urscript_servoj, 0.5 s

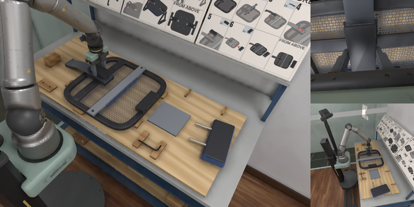R joints -38 27 -30 115 19 43 86, 479 100 838, -1 -1 -100, 100 0 -1, 55. Torso joints 431. Base. Camera -154 -607 1628, 58 34 -74, 55 -83 5
servoj([-0.6594, 0.4768, -0.5221, 2.0149, 0.3324, 0.7425, 1.5053])
rq_move(127)
set_torso([0.431])
set_base([0.000, 0.000, 0.0000])

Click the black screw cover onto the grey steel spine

servoj([-0.6435, 0.4969, -0.5012, 2.0285, 0.3602, 0.7012, 1.4846])
rq_move(175)
set_base([0.000, 0.000, 0.0001])
